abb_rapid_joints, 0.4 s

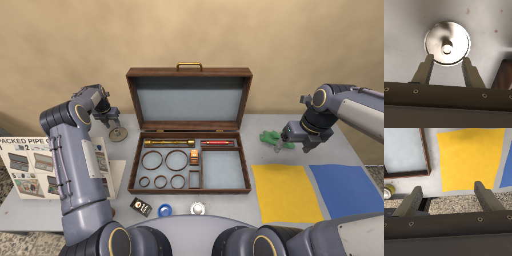R joints 1 1 -11 112 -21 64 -4, 352 -333 302, 0 0 -100, 0 -100 0, 87. L joints 18 66 -8 42 -12 65 -17, 627 417 86, 0 -1 -100, -1 -100 1, 47. Torso joints 593. Base. Head 0 52. Camera 49 0 800, 62 0 -79, 0 -100 0
T_ROB_R: MoveAbsJ [1.2,1.4,-11.1,111.5,-21.3,64.2,-3.5], vmax, fine, tool0;
T_ROB_R: g_MoveTo 87.0;
T_ROB_L: MoveAbsJ [18.2,65.7,-7.6,42.5,-12.5,65.2,-16.8], vmax, fine, tool0;
T_ROB_L: g_MoveTo 47.2;
Set_torso [592.7];
Set_base [0.0,0.0,0.0];
Set_head [0.0,51.6];

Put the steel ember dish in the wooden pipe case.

T_ROB_L: MoveAbsJ [18.9,69.4,-7.9,40.4,-12.7,63.4,-16.7], vmax, fine, tool0;
T_ROB_L: g_MoveTo 44.2;
Set_base [0.0,0.2,0.0];
